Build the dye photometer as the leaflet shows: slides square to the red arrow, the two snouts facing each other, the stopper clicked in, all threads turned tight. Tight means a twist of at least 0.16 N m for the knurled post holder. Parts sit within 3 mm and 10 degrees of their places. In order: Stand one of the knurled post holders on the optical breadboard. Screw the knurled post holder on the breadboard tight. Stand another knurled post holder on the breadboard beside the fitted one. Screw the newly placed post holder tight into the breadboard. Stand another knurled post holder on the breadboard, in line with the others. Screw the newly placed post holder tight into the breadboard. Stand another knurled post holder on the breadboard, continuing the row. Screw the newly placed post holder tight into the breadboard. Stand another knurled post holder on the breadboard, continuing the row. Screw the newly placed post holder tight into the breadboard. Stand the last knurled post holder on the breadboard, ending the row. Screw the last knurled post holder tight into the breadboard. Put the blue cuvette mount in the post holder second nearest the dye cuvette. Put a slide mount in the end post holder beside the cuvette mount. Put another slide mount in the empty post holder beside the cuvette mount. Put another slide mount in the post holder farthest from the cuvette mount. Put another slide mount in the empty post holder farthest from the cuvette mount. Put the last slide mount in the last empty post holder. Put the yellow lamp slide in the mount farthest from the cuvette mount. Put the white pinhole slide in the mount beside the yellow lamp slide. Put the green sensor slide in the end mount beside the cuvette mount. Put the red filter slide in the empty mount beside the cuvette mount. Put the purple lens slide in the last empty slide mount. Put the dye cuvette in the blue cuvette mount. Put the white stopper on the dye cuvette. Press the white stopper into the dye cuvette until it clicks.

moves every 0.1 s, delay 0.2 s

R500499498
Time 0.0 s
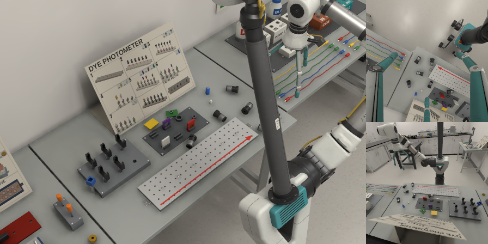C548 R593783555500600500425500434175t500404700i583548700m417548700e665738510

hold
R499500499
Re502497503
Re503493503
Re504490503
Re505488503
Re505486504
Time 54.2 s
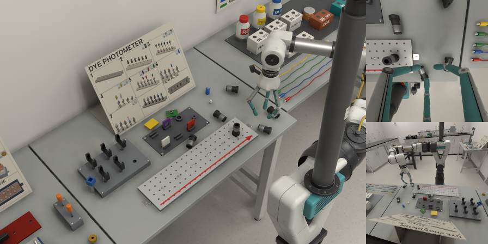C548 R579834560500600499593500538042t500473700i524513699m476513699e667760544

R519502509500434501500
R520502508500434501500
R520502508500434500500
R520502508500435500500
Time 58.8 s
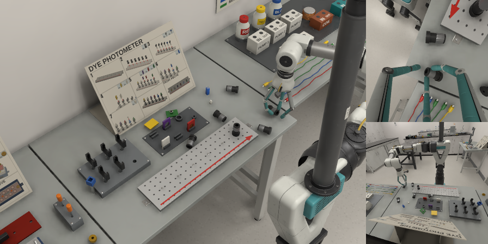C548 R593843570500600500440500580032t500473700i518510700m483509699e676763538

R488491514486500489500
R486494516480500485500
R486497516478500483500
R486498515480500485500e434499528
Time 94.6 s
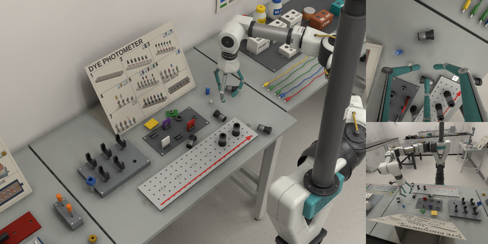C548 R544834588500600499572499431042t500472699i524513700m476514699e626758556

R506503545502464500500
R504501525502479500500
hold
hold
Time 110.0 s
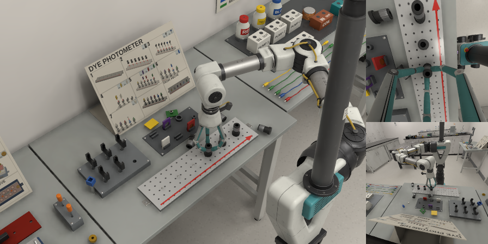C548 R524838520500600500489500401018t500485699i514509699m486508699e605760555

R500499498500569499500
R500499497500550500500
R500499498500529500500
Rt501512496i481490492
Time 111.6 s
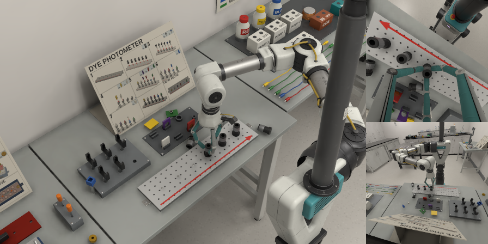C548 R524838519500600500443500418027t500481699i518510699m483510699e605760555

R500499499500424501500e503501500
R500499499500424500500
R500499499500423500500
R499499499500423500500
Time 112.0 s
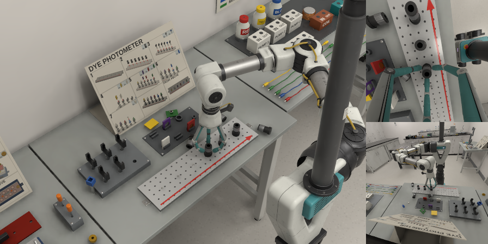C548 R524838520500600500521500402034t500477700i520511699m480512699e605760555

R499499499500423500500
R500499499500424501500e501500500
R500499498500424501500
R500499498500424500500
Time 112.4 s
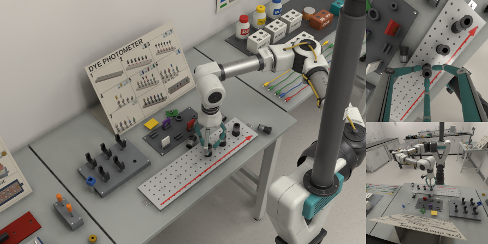C548 R524838520500600500586500450034t500477700i520511699m480512699e604761555

R500499499500423500500
R500499499500423500500
R500499499500423500500e504501501
R500499499500424500500
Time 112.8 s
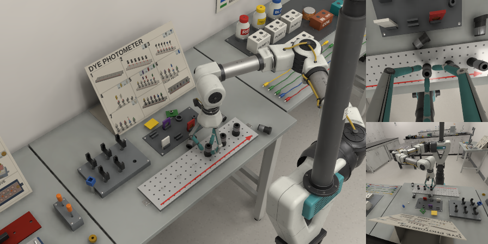C548 R524838520500600500595500530034t500477700i520511699m480512699e604761555

R500498499500424500500
R500499498500424500500
R500499499499423500500e502501500
R500499499499423500500
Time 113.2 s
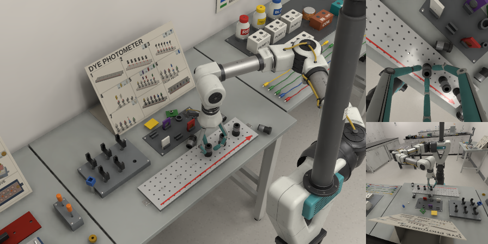C548 R524838520500600500543500590034t500477700i520511699m480512699e604761555

R500499499500423500500
R500499498500424500500
R500499498500424500500
R500499498500424500500e501500500
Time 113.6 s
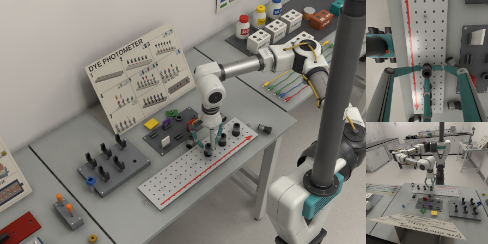C548 R524838520500600500461500592034t500477700i520511699m480512699e605761555

R500499499500423500500
R500499499500423500500
R500498499499427500500
R500499499500447500500
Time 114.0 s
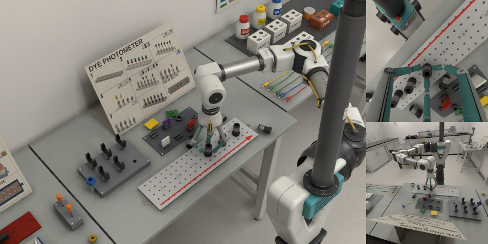C548 R524838520500600500406500534034t500477700i520511699m480512699e605762555

R500499499500469500500
hold
hold
hold
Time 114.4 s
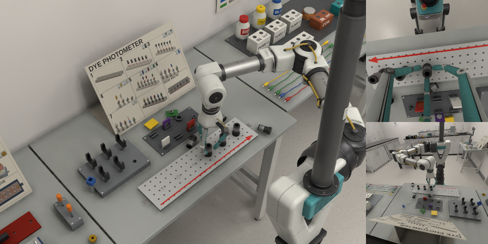C548 R524838520500600500401500488034t500477700i520511699m480512699e605762556

hold
Rt500503500i498499500m502499500
R500499498500501500500t500505500i497498500m504498500
R500499498500502500500t500505500i497498500
Rt500505500i497498500m504498500
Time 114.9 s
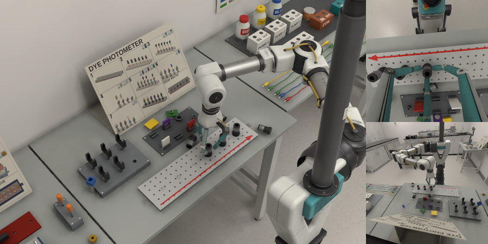C548 R524838520500600500401500487029t500480699i518510699m482511699e605762556

R500499499500503500500t500505500i497498500m504498500
R500499499500507500500t500505500i496498500m503498500
R500499499500526500500t500502500i499500500m501499500e501498500
R499499499500547500500t500506497i492496497m507495497
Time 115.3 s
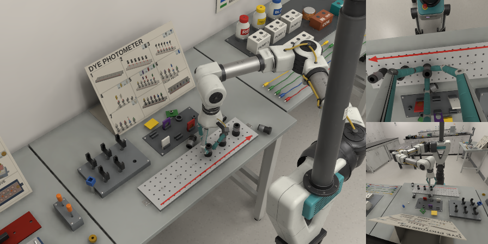C548 R524838520500600500400500491022t500484700i516509700m485509700e605762556

R499499499500564500500t500511495i486492494m513491494
R499498498500573500500t500512495i485492494m513490494
R500498498501576500500t500510497i489495496m509492496
R500498498501577500500m509492497e501498500
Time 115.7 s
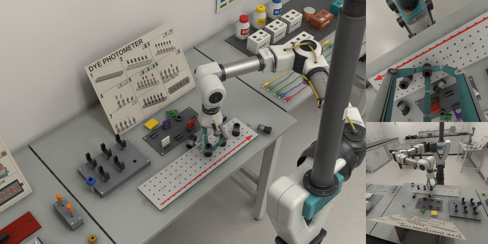C548 R524839520500600500411500547019t500485699i515508699m487509698e605762556

R500498499501577500500
R500498499500577500500
R500498499500577500500
R500498499500577500500e502499500
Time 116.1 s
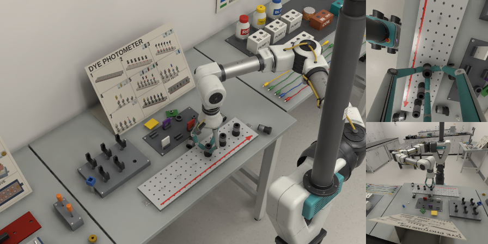C548 R524839519500600500475500597020t500485699i515508699m487509699e605761555

R500498499500577500500
R500498499500577500500m509491496
R500498499500577500500
R500498499501577500500e501498500
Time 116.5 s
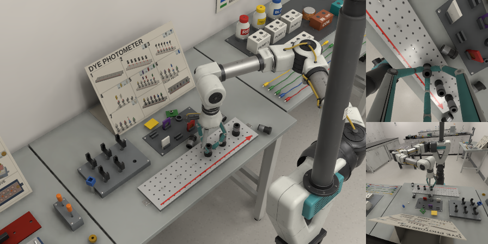C548 R524839519500600500555500583020t500484699i515508699m487509699e605761555

R500498499501577499500
R500498499501577499500
R500498499500577500500
R500498499500577500500e501499500
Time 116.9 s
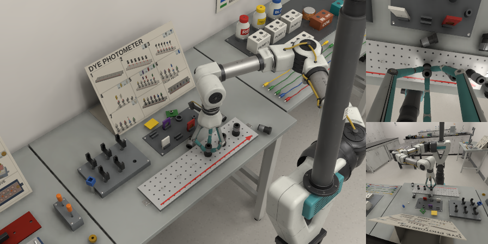C548 R524839519500600500599500515020t500484699i514508699m486509699e605761555

R500498499500577500500
R500498499501577500500
R500498499501577499500
R500498499501577499500e500498500
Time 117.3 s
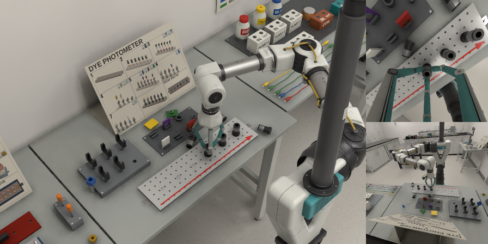C548 R524839520500600500578500437020t500485699i514509699m486509699e605761555

R500498499500577500500
R500498499500577500500t500509497i490493497m509490496
R501498498500577500500
R500498498500577500500e501498500
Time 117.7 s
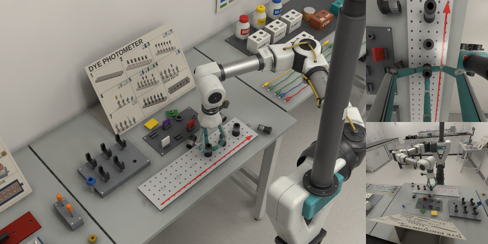C548 R524839520500600500505500400020t500485699i514509699m486509699e605760555

R500498499500577500500
R500497499500573500500
R500498499500554499500
hold
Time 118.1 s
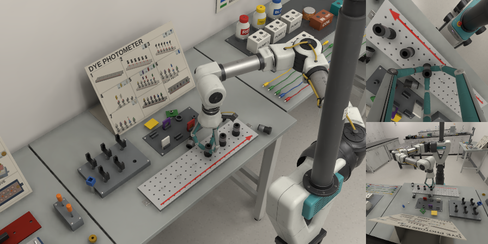C548 R524839520499600500430499429020t500484699i515508699m486508699e605760556

hold
hold
hold
hold
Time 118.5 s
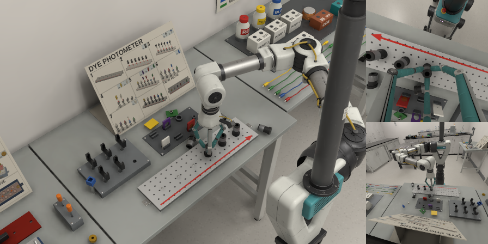C548 R524839520500600500414500450020t500484699i515508699m486508699e605760555

Rt500507498i492495497m507493497
R500498498501498500500t500502499i497498499m502497499
R500498498500496500500t500499500i501500500m499500500
R501498498500490500500t500499500i501501500m499501500
R501498499500471500500t500499500i502501500m498501500
R500498499500451500500t500498500i502501500m498501500
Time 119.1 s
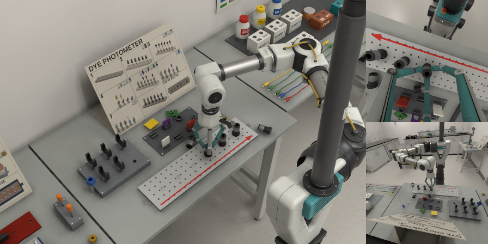C548 R524839519500600500415500448023t500483699i516509699m485509699e605760555

R500499499500435500500t500495500i504502500m496502500e501500500
R499499499500428501500i503502500
R500499498500425501500t500497500
R500499498500424500500
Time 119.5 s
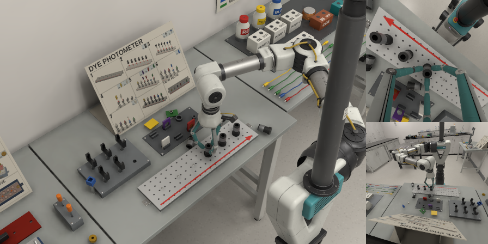C548 R524838520500600500451500413030t500479699i519511699m481511699e605760555

R500499498500423500500
R499499499500423500500e500500500
R500499499500423500500
R500499499500424500500
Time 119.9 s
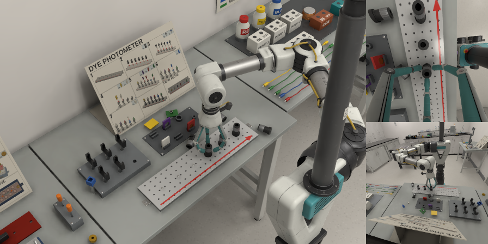C548 R524838519500600500531500405033t500477699i520511699m480512699e605761555

R500499498500424500500
R500499498500424500500
R500499499500423501500e503501500
R500499499500423501500
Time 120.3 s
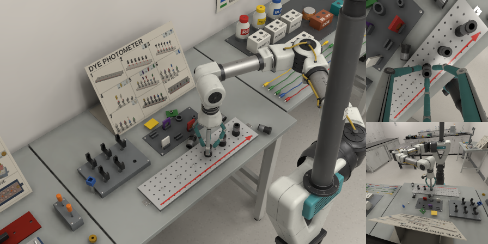C548 R524838519501600500591499459033t500477699i520511699m480512699e604761555

R500498499500423500500
R500499499500424500500
R500499499500424500500
R500499499500424500500e503501501
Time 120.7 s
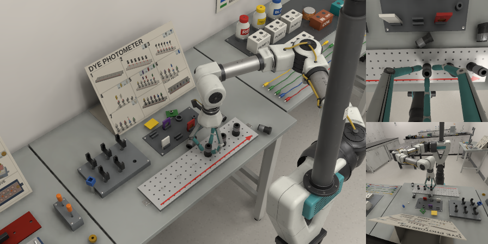C548 R524838519500600500592500540033t500477699i520511699m480512699e605761555

R500498499500423500500
R500498499500423500500
R500499499499423500500
R500499498499424500500e502501500
